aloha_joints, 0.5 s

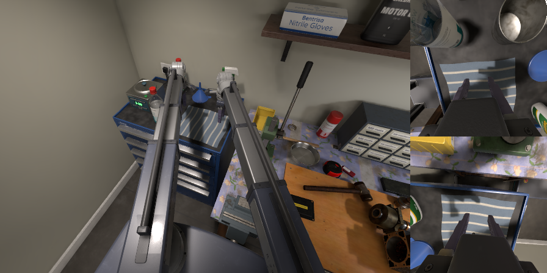R joints -30 189 189 0 -90 120, 723 221 154, 0 0 -100, -100 0 0, 42. L joints 23 151 180 0 -90 67, 724 458 154, 0 0 -100, 100 -1 0, 42. Torso joints 704. Camera 32 31 850, 59 24 -77, 38 -92 0
[0.402, 0.151, 0.180, -0.005, -1.570, 1.164, 0.52, -0.526, 0.189, 0.189, -0.002, -1.572, 2.098, 0.52, 0.704]

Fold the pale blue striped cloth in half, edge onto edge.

[0.402, 0.151, 0.180, -0.005, -1.570, 1.164, 0.52, -0.526, 0.189, 0.189, -0.002, -1.572, 2.098, 0.52, 0.646]
